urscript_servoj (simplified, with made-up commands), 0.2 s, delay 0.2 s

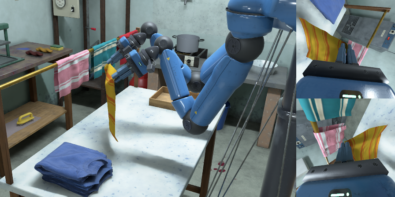R joints -15 32 108 15 -93 -102, 660 -4 325, 62 44 -65, -53 -37 -76, 2. L joints -27 19 129 -49 -106 -61, 546 160 325, 68 47 -57, 47 32 82, 8. Torso joints 670. Base. Camera -15 1239 759, 33 -86 -39, -92 -38 5
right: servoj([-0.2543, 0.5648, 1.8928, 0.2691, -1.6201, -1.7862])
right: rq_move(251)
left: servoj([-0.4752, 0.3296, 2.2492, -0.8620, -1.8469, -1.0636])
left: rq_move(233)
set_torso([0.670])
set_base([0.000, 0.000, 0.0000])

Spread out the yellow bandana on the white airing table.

right: servoj([-0.2591, 0.5720, 1.8847, 0.2642, -1.6107, -1.7871])
right: rq_move(252)
left: servoj([-0.4627, 0.3374, 2.2460, -0.8531, -1.8396, -1.0662])
left: rq_move(241)
set_base([0.000, 0.000, 0.0002])
